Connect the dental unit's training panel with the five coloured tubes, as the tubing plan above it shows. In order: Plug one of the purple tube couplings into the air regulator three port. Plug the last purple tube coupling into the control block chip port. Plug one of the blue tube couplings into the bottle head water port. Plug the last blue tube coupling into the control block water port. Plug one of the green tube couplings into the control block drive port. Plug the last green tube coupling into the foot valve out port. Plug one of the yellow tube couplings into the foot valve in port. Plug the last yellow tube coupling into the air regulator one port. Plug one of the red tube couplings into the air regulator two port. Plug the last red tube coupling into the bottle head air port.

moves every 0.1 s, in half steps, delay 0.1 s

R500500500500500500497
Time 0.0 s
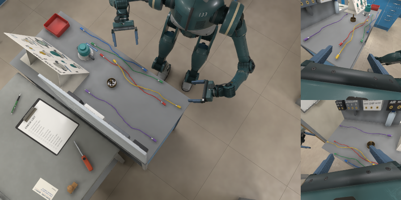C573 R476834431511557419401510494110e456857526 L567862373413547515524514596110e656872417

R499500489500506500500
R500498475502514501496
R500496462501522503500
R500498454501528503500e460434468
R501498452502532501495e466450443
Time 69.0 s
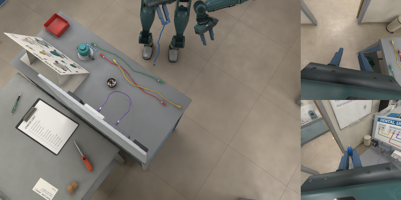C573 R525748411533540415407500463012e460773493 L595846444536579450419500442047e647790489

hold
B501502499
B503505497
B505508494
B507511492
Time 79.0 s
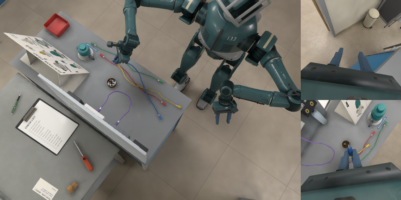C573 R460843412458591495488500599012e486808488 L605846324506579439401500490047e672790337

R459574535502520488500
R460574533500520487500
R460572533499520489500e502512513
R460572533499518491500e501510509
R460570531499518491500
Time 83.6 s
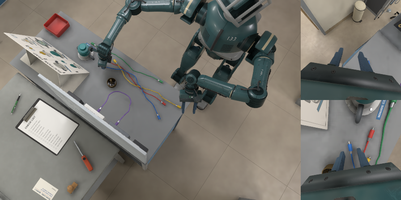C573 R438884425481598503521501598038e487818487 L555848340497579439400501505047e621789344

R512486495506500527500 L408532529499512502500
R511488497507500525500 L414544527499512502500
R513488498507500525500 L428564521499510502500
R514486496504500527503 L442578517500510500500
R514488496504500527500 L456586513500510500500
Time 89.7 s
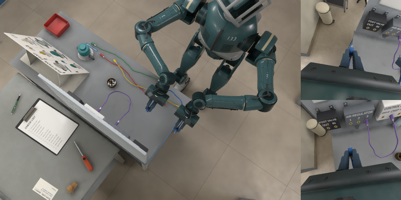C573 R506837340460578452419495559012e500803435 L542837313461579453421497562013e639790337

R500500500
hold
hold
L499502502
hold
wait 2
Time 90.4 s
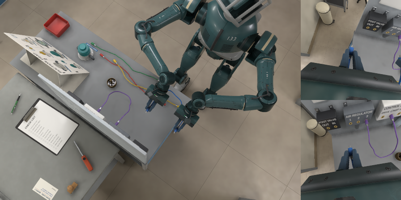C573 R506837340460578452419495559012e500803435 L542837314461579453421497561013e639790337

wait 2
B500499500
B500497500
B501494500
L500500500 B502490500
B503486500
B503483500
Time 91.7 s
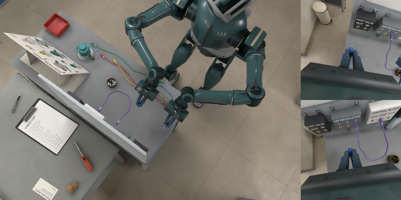C573 R491837348460578452419495559012e484803442 L527837321461579453421497561013e624790345

B506468500
B506466499
B506464499
B507463500
B507462500
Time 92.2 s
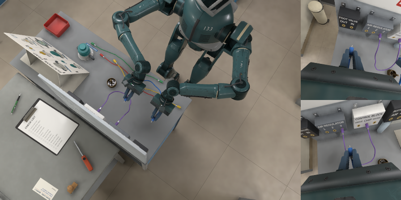C573 R474837356460578452419495559012e467803451 L510837330461579453421497562013e606790353

B507461500
B507461500
B507461500
B507461500
B507462500
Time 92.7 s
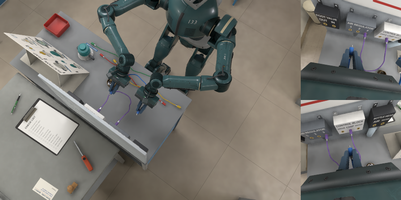C573 R454837366460578452419495559012e448803461 L491837339461579453421497562013e587790363

B507463500
B506464499
B506465499
B506466500
B506468500
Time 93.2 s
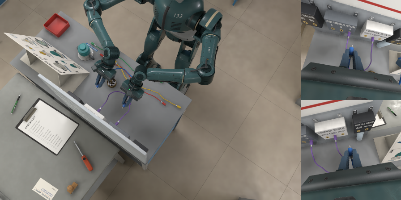C573 R436837375460578452420495559012e430803470 L473837348461579453421497562013e569790372

B505471500
B505474500
B504476500
B504479500
B503482500
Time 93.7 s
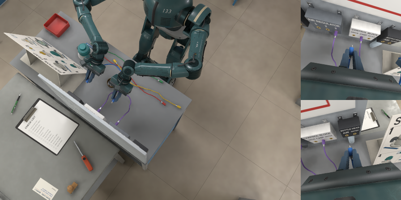C573 R424837381460578453420495559012e418803476 L460837355461579453421497562013e557790378

B503485500
B502488500
B501492500
B501495500
hold
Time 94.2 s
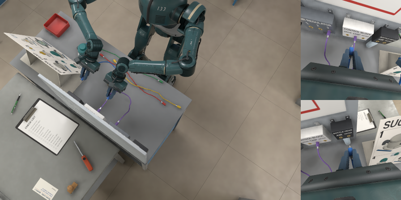C573 R418837384460578452420495559012e412803478 L455837357461579453421497562013e551790381

hold
hold
hold
hold
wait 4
R493536489501500503500 L504522506
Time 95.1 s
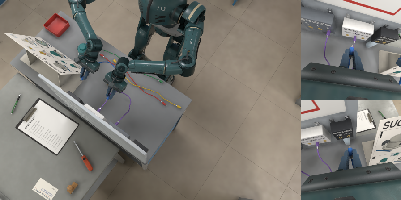C573 R418837384460578453420495559012e412803478 L455837357461579453421497562013e551790380

R486570479503500503500 L506544508501498503500
R482580471503498503500 L499548497
R481564469503498503500 L490534486501500503500
R478544470 L487520483
R480528472 L487514483
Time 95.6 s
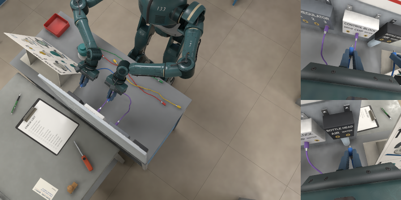C573 R414853377458579455419491559012e416811473 L454846356460579453421496561013e550796380

R487512483 L491508489
hold
R500498500
hold
hold
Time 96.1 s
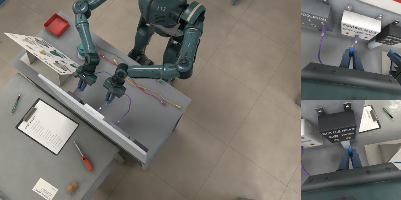C573 R412855374458579454419491558012e417812472 L452848354459579453421495561013e549796380

hold
hold
hold
hold
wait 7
R494500492
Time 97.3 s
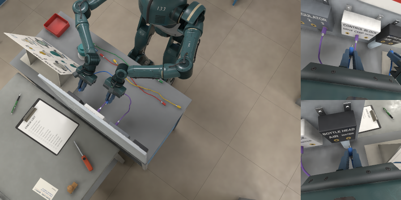C573 R412855374458579454419491559012e417812472 L452848354459579453421495561013e549796380

R488502486
R488502484
R490500486
R490500486
R492500487
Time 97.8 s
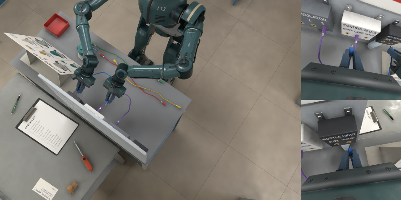C573 R409856371458579455419491559012e419812469 L452848354459579453421495561013e549796380

R491500489
R491500489
R491500489
R490500486
R488500484
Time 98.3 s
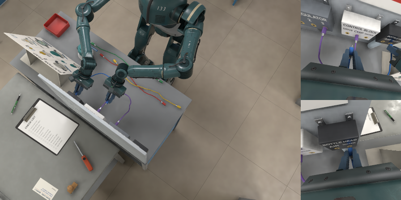C573 R407856368459579455419491559012e422813467 L453847355459579453421495561013e549796380

R487500483
R485500482
R486500485
R490500491
R498498499
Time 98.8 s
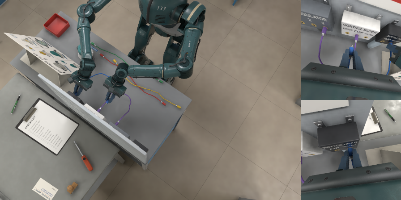C573 R406856367459580456419491559012e423813466 L452848354459579453421495561013e549796380

R499498502
R501498503
hold
hold
hold
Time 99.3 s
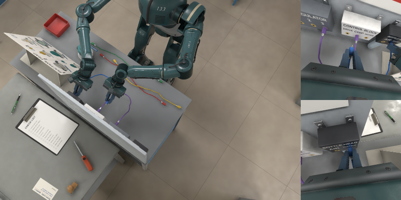C573 R406856367459579454419491558012e422813467 L452848354460579453421495561013e549796380

hold
hold
R503496503500500500516
hold
R499498502
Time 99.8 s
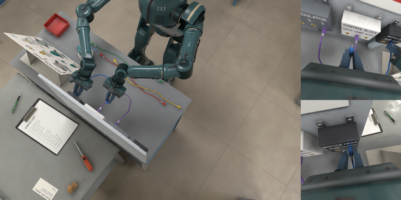C573 R407856368459579454419491558027e421813467 L452848354459579453421495561013e549796380

hold
R504490506
R514468515
R526446530
R540436545
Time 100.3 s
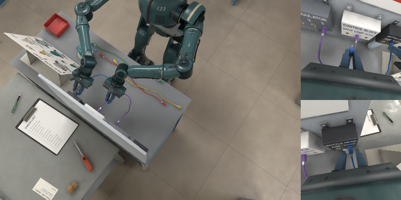C573 R409849371458579454419491558028e419809470 L452848354459579453421495561013e549796380

R541438562500502500500 L488504505
R534454576499504497500 L466514514499500497500
R505472582497510495505 L450522519497500495500
R462486578496516492500 L445526520495500496500
R438496566495516490504 L448526510497500497500
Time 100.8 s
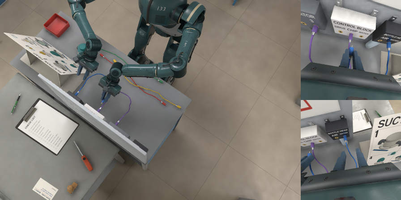C573 R413838390457578455423495564033e409805484 L443852358461579452421498561013e539799383

R439502552494514492500e471498556 L452528499
R457502530497510495500e484498537 L465522493498500499500e463510517
R481500513 L485512495e482500509
Le497498501
hold
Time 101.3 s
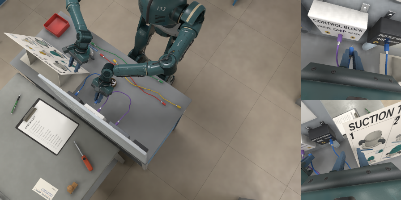C573 R404838398457579456428500569035e404805493 L436857357462579451421500561013e531801386

hold
hold
hold
L495498490
L489498482
L487500483
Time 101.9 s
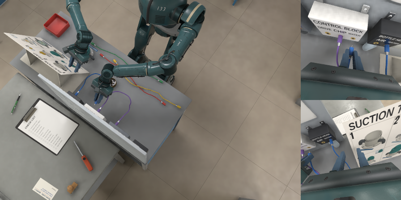C573 R404838398457579456428500569035e404805492 L435856355462579451421500561013e530802387

L490500486
L492500487
L492500487
L491500489
L491500489
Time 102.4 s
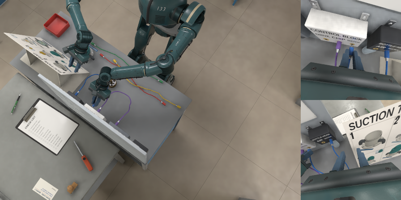C573 R404838398457579456428500569035e404805492 L432856352462579451421500561013e527803388

L491500489
L490500486
L487500483
L487500481
R497502497 L487500481
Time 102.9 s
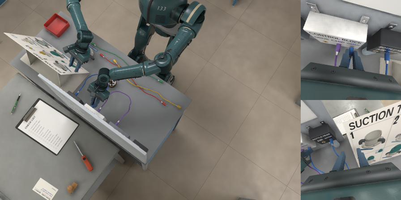C573 R404838398457579456428500569035e405805492 L431856350463580452421500561013e524805390

hold
L496498494
L499498497
L500498500
L501498503
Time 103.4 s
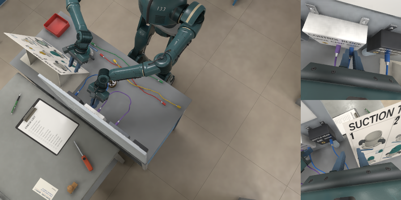C573 R404838398457579456428500569035e404805492 L431857350463579451421500561013e525804389

hold
hold
L501498503500502500516
hold
hold
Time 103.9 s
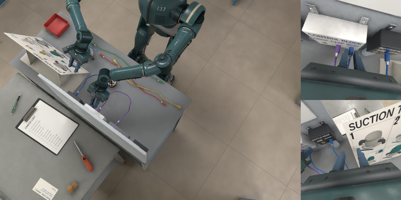C573 R404838398457579456428500569035e404805492 L431856350462579451421500562026e526804389

hold
R499500502500502500500 L501496503
R491500514500506500500 L507478511
R480500529500512500503 L518458521500498500500
R469502544500518500500 L536446531500488500500
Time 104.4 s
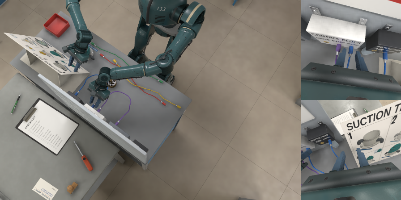C573 R402838401455579458431500573037e404805494 L433852353462579451421500561029e528801388

R462502553500524500503 L549446537500476500505
R461502557500526500500 L556460535500470500500
R461502557500524500500 L557476531500466500508
R461502555500524500500 L555486526501464498500
R459502554500524500503 L553492524503464499503
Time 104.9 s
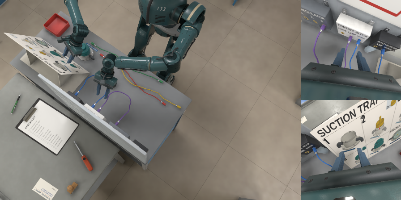C573 R391839416447579469449500586040e401806504 L447842361476578443408500538037e535792386

R461502557500524500500 L553494524502462501500
R461502557500524500500 L553494524500462500504e503482503
R461500557500524500500 L553492526501464498500e503480505
R461502555502524501503 L551492525501466498500
R468502546502522501500e497492528 L544496521501470498500
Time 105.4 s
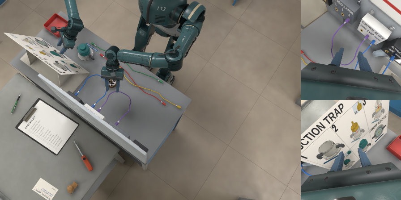C573 R381839431441579481469500595046e399807514 L462840368496579439400500506044e537787386

R476500534500516500500e498496518 L533496515500476500500
R486500518500508500500e499502510 L518498508500486500500
R496502507e500502500 L506500502501496498503
Re501498498 L500502500501500498500
L500502500
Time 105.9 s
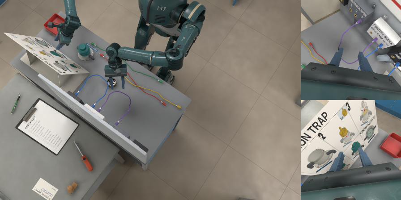C573 R378840436440579486477500597046e399806517 L466840370503579439400500494047e537787387

hold
hold
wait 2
B494502500
B483506500
B471510500
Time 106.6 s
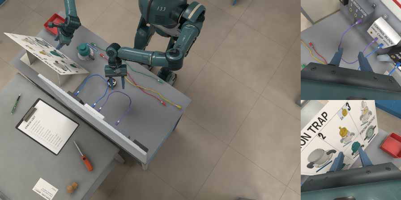C573 R378840437440579486477500597046e401806519 L467840370504579439400500495047e539787388

B461514501
B452517501
B445519501
L502498501 B441521500
B439521501
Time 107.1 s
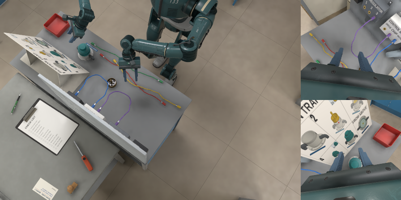C573 R400840451440579486476500597046e424806534 L489840385504579439400500494047e563787404

B440521501
B444520501
B450518500
B457515500
B466512500
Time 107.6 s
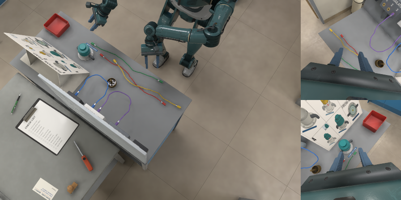C573 R428839469440579485476500597046e450806551 L516839403504579438400500494047e589787421

B477508501
B489503501
hold
hold
hold
